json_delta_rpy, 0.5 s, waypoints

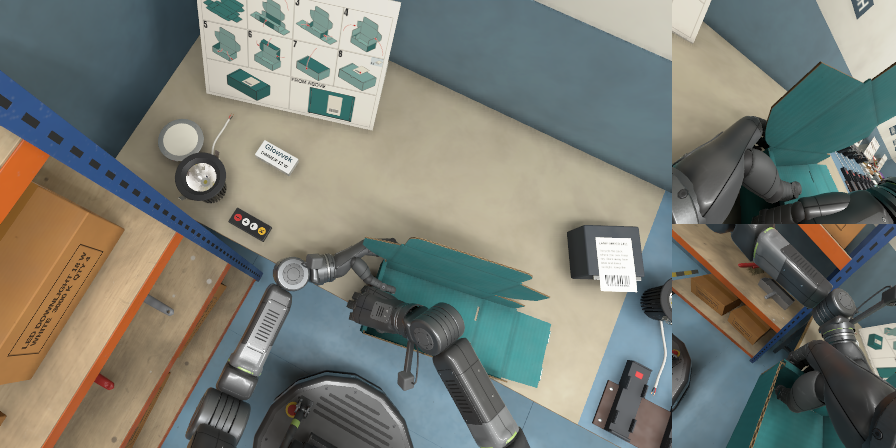R 418 145 790, 0 0 -100, -14 99 0, 6, tips 13 39 123, 22 60 124, 4 61 123, -13 62 121, -28 62 109. L 529 137 837, 3 -99 -14, -99 -5 14, 62, tips 14 -8 125, 21 -85 126, 4 -85 125, -13 -86 122, -27 -88 109. Base. Camera 367 205 1762, 20 10 -97, 48 -88 1

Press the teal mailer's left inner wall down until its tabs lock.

{"right": {"position": {"x": -1.5, "y": 1.3, "z": 4.6}, "rotation": {"roll": 0.0, "pitch": -0.3, "yaw": 3.2}, "grip": 0.19, "thumb": {"thumb_x": 0.9, "thumb_y": -11.4, "thumb_z": 0.1}, "index": {"index_x": 0.9, "index_y": 8.3, "index_z": 0.2}, "middle": {"middle_x": 0.0, "middle_y": 7.8, "middle_z": 1.0}, "ring": {"ring_x": 0.0, "ring_y": 7.3, "ring_z": 0.9}, "little": {"little_x": -0.1, "little_y": 9.8, "little_z": 0.0}}, "left": {"position": {"x": 2.7, "y": 16.0, "z": 4.4}, "rotation": {"roll": 0.7, "pitch": -0.2, "yaw": 4.0}, "grip": 0.67, "thumb": {"thumb_x": -1.1, "thumb_y": 2.0, "thumb_z": -0.8}, "index": {"index_x": 0.0, "index_y": -2.0, "index_z": 0.0}, "middle": {"middle_x": 0.0, "middle_y": -1.2, "middle_z": 0.0}, "ring": {"ring_x": 0.0, "ring_y": -0.6, "ring_z": 0.0}, "little": {"little_x": -0.6, "little_y": -0.3, "little_z": 0.0}}, "base": {"forward": 0.2, "left": 0.1, "turn_left": 0.0}}
